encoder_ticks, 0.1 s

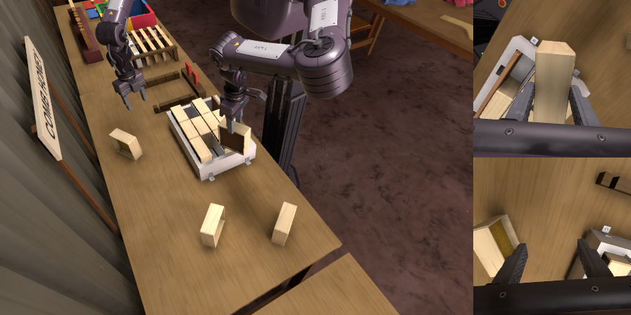R joints 82 38 -114 79 -60 -1 27, 509 -238 178, -1 0 -100, -96 -27 1, 65. L joints 83 47 -110 130 -73 -20 107, 301 159 254, 0 1 -100, 90 43 1, 45. Torso joints 931. Base. Camera 683 703 908, -37 -51 -78, -82 58 1
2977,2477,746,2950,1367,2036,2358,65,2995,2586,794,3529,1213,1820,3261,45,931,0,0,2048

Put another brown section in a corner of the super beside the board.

2975,2359,731,2804,1368,2095,2300,65,3018,2475,747,3546,1236,1811,3211,36,931,0,0,2048
